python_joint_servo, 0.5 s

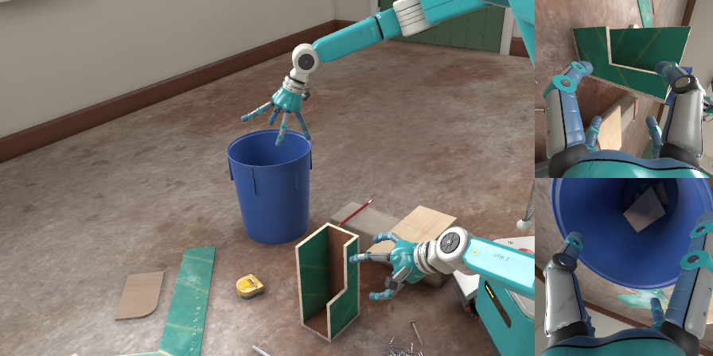R joints 48 69 -32 64 79 -46 -99, 628 -566 321, 44 4 -89, -11 99 -2, 126, tips 0 -70 123, 96 0 108, 0 71 123, -93 0 111. L joints 42 3 -60 67 -32 -27 -80, 443 -120 187, 58 -58 -57, 78 22 58, 105, tips 0 59 123, 59 0 123, 0 -59 123, -59 0 123. Torso joints 14. Camera 631 722 885, 2 -88 -48, -100 3 -9
right.servo_j([0.846, 1.212, -0.550, 1.117, 1.379, -0.796, -1.729])
right.gripper.move(0.126)
right.move_thumb(0.000, -0.070, 0.123)
right.move_index(0.096, 0.000, 0.108)
right.move_middle(0.000, 0.071, 0.123)
right.move_ring(-0.093, 0.000, 0.111)
left.servo_j([0.739, 0.057, -1.055, 1.175, -0.551, -0.470, -1.401])
left.gripper.move(0.105)
left.move_thumb(0.000, 0.059, 0.123)
left.move_index(0.059, 0.000, 0.123)
left.move_middle(0.000, -0.059, 0.123)
left.move_ring(-0.059, 0.000, 0.123)
torso.move(0.014)

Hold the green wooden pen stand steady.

right.servo_j([0.622, 1.420, -0.556, 1.600, 1.319, -0.837, -1.580])
right.move_thumb(0.000, -0.070, 0.124)
right.move_index(0.096, 0.000, 0.109)
right.move_middle(0.000, 0.071, 0.124)
right.move_ring(-0.096, 0.000, 0.108)
left.servo_j([0.811, -0.102, -0.943, 0.850, -0.725, -0.309, -1.291])
left.gripper.move(0.100)
left.move_thumb(0.000, 0.058, 0.124)
left.move_index(0.055, 0.000, 0.123)
left.move_middle(0.000, -0.055, 0.123)
left.move_ring(-0.055, 0.000, 0.123)
